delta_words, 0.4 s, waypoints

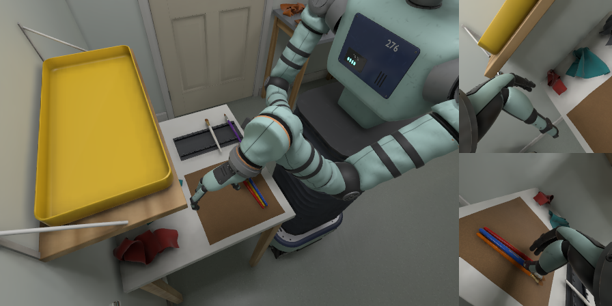R 91 657 393, 0 100 0, -91 0 -40, 21, tips 12 22 104, 18 56 105, 3 56 105. L -15 465 228, 0 100 0, 92 0 40, 81, tips 13 10 103, 18 -89 104, 3 -90 105. Base. Camera 709, 2 80 59, 100 -3 0

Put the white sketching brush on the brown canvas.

R left 85 up 24 away 130 tipaway 0 open 1t500500500i500500500m500500500 L right 0 tipaway 0 B500500500
